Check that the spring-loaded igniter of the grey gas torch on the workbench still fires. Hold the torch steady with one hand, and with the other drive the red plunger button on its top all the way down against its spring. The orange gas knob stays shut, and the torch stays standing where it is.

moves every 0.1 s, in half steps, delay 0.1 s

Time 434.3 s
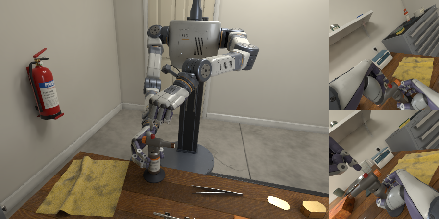C525 R495595376550526417414500449032t515519625i521566626m504567625r488567622l472563609e488580511 L496568377472594481561533572000t521456580i518452625m506456574r490460566l478461560e586529458

Rt501521495i500491497
Rm500494498l500499500 L500502500
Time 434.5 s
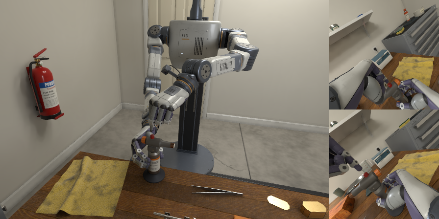C525 R495595376550526417414500449031t515521624i521566626m504567626r487567622l472563609e488580511 L496568377472594481561533572000t521456580i518452625m506456574r490460566l478461560e586529458

hold
Ri499490498
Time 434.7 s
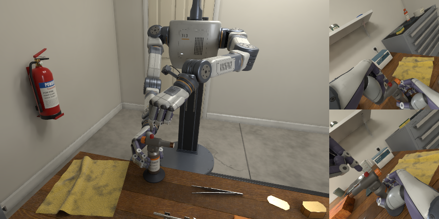C525 R495595376550526417414500449030t516521624i521566625m504567625r487567622l472562609e488580511 L496568377472594481561533572000t521456580i518452625m506456574r490460566l478461560e586529458

hold
hold
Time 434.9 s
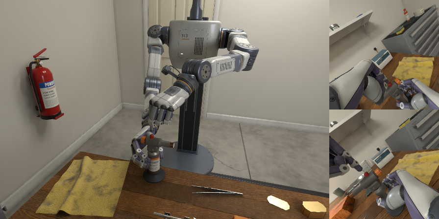C525 R495595376550526417414500449030t516521624i521566626m504567625r487567622l472562609e488580511 L496568377472594481561533572000t521456580i518452625m506456574r490460566l478461560e586529458

L498508501
L498516501
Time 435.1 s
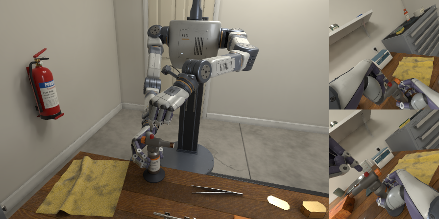C525 R495595376550526417414500449030t515521624i521566626m504567625r487567622l472562609e488580511 L496569377472594481561533572000t521456580i518452625m506456574r490460566l478461560e586529459

L498524501
L497524499
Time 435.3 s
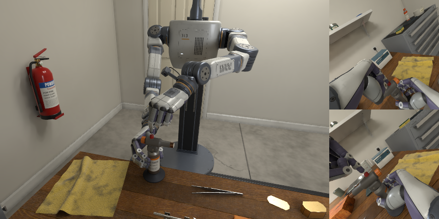C525 R495595376550526417414500449030t515521624i521566626m504567625r487567622l472562609e488580511 L495571377472594481561533572000t521456580i518452625m506456574r490460566l478461560e585530459

L497526499
L500530500i499499500
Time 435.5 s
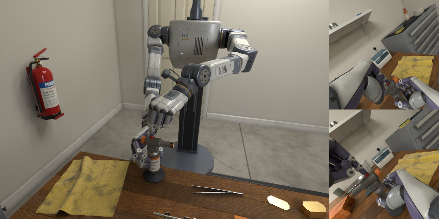C525 R495595376550526417414499449030t515521624i521566626m504567625r487567622l472562609e488580511 L495572377471594481561534572000t521456580i518454624m506456574r490460566l478461560e585531459

L500536500
L499540498502500499500
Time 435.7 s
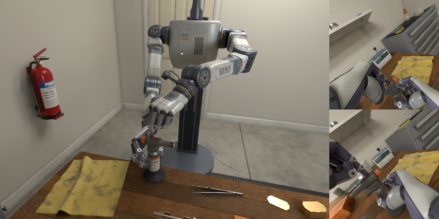C525 R495595377550526417414499449030t515521624i521566626m504568626r487567622l472562609e488580510 L495573377471593480561534572000t521456580i518454624m506456574r490460566l478461560e585532459

L499542498i500499500
R498502496 L500546500
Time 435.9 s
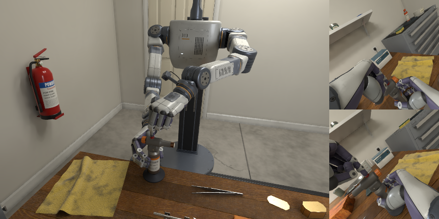C525 R495595377550526417414499449030t514522624i521566626m504568626r487568622l472562609e488580510 L495573377470593479560535571000t521456580i518455623m506456574r490460566l478461560e585532459

Li499498501
L500546500i499496502
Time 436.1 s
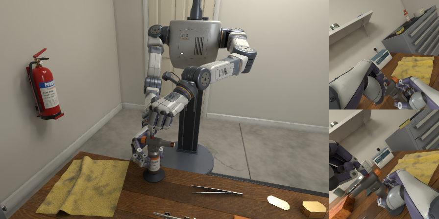C525 R495595377550526417414499449030t514522624i521566626m504568626r487568622l472562609e488580510 L495573377469593479560536571000t521456580i518455623m506456574r490460566l478461560e585532459

Li499497501
Li499496501
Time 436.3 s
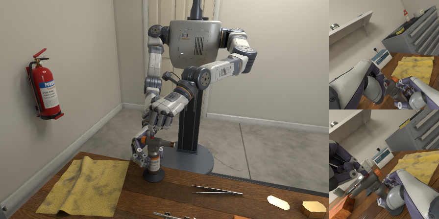C525 R495595377549526417414499449030t514522624i521566626m504568626r487568622l472562609e488580510 L495573377469593479560536571000t521456580i518455624m506456574r490460566l478461560e585532459

Li499495501
L499530498i499497501
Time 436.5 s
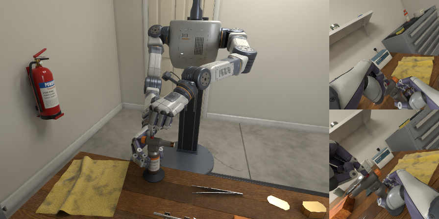C525 R495595377550526417414499449030t514522624i521566626m504568626r487568622l472562609e488580510 L495573377469593479560536571000t521456580i518454623m506456574r490460566l478461560e585532459

L499500498i499495502
L498470496i499497502
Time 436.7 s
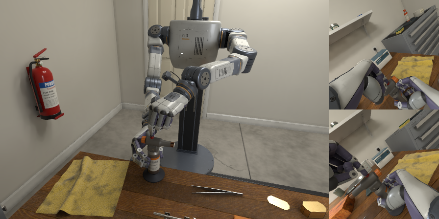C525 R495595377550526417414499449030t514522624i521566626m504568626r487568622l472562609e488580511 L495572377470593480561534572000t521456580i517453624m506456574r490460566l478461560e585532459

L497444495i499496501
L496440497i499500500
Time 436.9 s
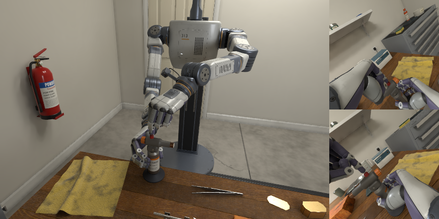C525 R495595376550526417414500449030t515522624i521566626m504567625r487567622l472562609e488580511 L495567377471594481561533572000t521456580i517451625m506456574r490460566l478461560e585529458

L498462501i500501500
hold
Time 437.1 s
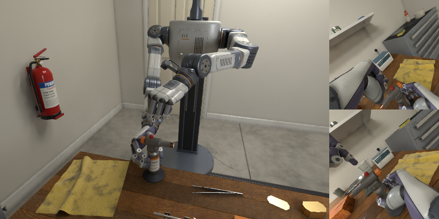C525 R495595376550526417414499449030t515522624i521566626m504568625r487567622l472562609e488580511 L495562377471594481561533572000t521456580i517451625m506456574r490460566l478461560e585526458

hold
hold
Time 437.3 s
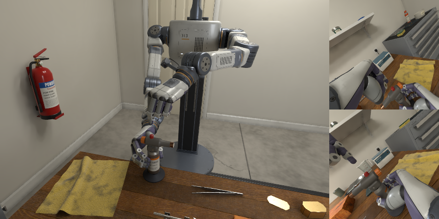C525 R495595376550526417414500449030t515521624i521566626m504567625r487567622l472562609e488580511 L495563377471594481561533572000t521456580i517452625m506456574r490460566l478461560e585526458

Rt500514497i500492497m500495498 L501486502
Rt500505499i500497499m500498499r500499500 L504472503
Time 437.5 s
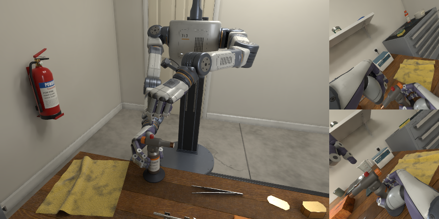C525 R495595376550526417414500449031t515521624i521566625m504567625r487567622l472562609e488580511 L495561377471594481561533572000t521456580i517452625m506456574r490460566l478461560e585526458

Rt500499500i500501500m500501500r500501500l500501500 L508460507
Rt500498500i500504500m500504500r500504500l500504500 L514458513
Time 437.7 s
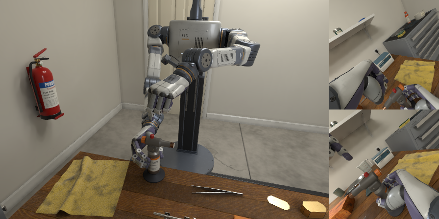C525 R495595376550526417414500449032t515519624i521566626m504568625r487567622l472562609e488580511 L495558378471594481561533572000t521456580i517452625m506456574r490460566l478461560e587524458

R496498505t500496500i500506500m500506500r500506500l500506500 L518458520
R491494514t500485500i500520500m500517500r500516500l500522500e473508512 L522462524
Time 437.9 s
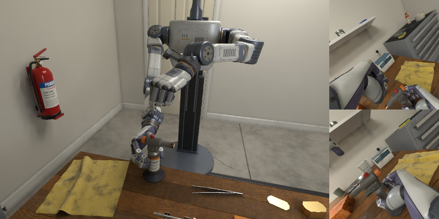C525 R495595377550526417414500449037t515518624i521569625m504571625r487570622l472566609e487581511 L497553379471594481561533572000t521456580i517452625m506456574r490460566l478461560e591521457

R480488531t500479500i500523500m500519501r500517501l499527499e447518528 L525468530
R469482548t500487500m500517500r500516500l500520499e435526544 L526472531
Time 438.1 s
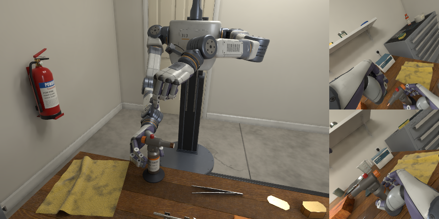C525 R493594379549526417414500449062t515506625i521584626m504583626r487582622l472583610e483582513 L500550382471594481561534572000t521456580i517452625m506456574r490460566l478461560e596520456

R457474568r500511499l501508498e422532562 L523478531
R450464581r500506499l501503499e414528573 L521484527
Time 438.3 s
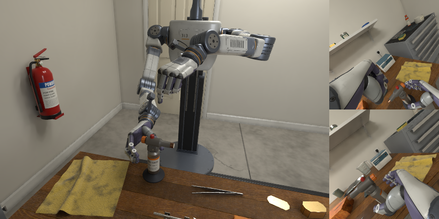C525 R488591386549526417414500449075t515501625i521592626m504591626r487590622l472591609e475585520 L502547385471594481561534572000t521456580i517452625m506456574r490460566l478461560e601518456

R452458585e422522574 L519488524
R456458578 L517492518
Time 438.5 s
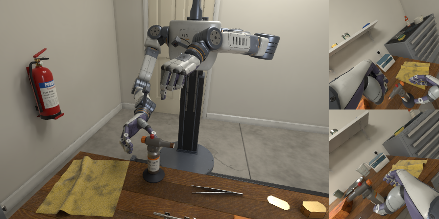C525 R483587395549526417414500449076t515501624i521592626m504592625r487592622l472593608e467588527 L505546388471594481561533572000t521456580i517452625m506456574r490460566l478461560e605518456

R464464560 L512494514
R474474541 L506498508
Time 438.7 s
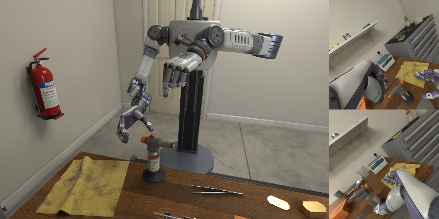C525 R480583402549526417414500449076t515501624i521592626m504592625r487592622l472594608e461589533 L506545390471594481561533572000t521456580i517452625m506456574r490460566l478461560e607518456

R488484520 L504500503
hold
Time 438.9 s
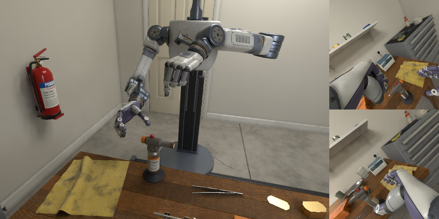C525 R478581404549526417414500449076t515501624i521592626m504592625r487592622l472594608e459589535 L506545390471594481561533572000t521456580i517452625m506456574r490460566l478461560e607517456

L502500499
R499500498
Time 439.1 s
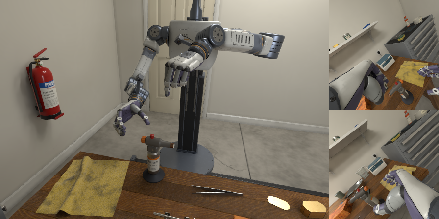C525 R478581404550526417414500449076t515501624i521592626m504592625r487592622l472594608e459589535 L506545390471594481561533572000t521456580i517452625m506456574r490460566l478461560e608517456

hold
hold
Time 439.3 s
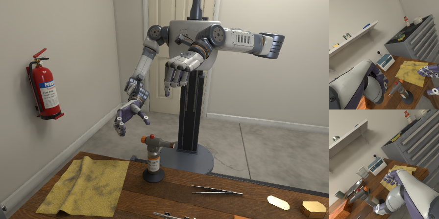C525 R478581404550526417414500449076t515501624i521592626m504592625r487592622l472594608e459589535 L506545390471594481561533572000t521456580i517452625m506456574r490460566l478461560e608517456

hold
hold
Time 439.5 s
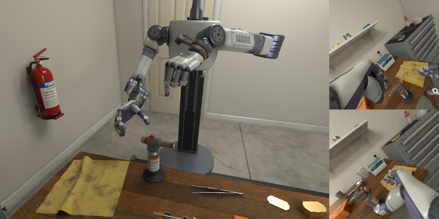C525 R478581404550526417414500449076t515501624i521592626m504592625r487592622l472594608e459589535 L506545390471594481561533572000t521456580i517452625m506456574r490460566l478461560e608517456

hold
hold
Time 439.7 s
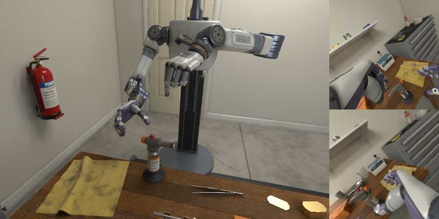C525 R478581404550526417414500449076t515501624i521592626m504592625r487592622l472594608e459589535 L506545390471594481561533572000t521456580i517452625m506456574r490460566l478461560e608517456

done
